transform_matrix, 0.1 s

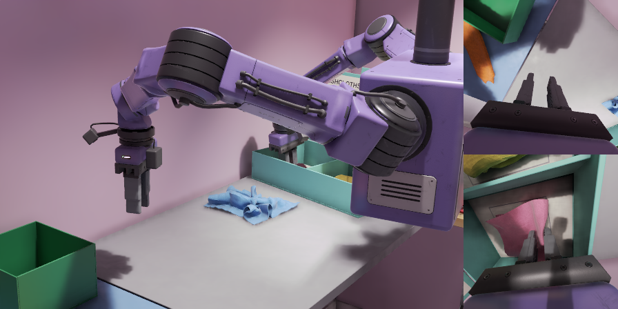R 505 -508 36, -7 -16 -98, 37 91 -17, 18. L 537 200 162, 0 0 -100, 21 -98 0, 29. Base. Camera -162 1193 625, 43 -86 -29, -89 -45 2
right matrix: -0.927 0.369 -0.067 0.505 0.375 0.913 -0.161 -0.508 0.002 -0.174 -0.985 0.036; gripper: 0.018
left matrix: 0.979 0.206 -0.001 0.537 0.206 -0.979 0.001 0.200 0.000 -0.001 -1.000 0.162; gripper: 0.029
base: 0.000 0.000 0.000

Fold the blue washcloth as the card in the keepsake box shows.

right matrix: -0.927 0.370 -0.066 0.505 0.376 0.913 -0.160 -0.508 0.001 -0.173 -0.985 0.036
left matrix: 0.979 0.206 -0.001 0.537 0.206 -0.979 0.001 0.200 -0.001 -0.001 -1.000 0.162
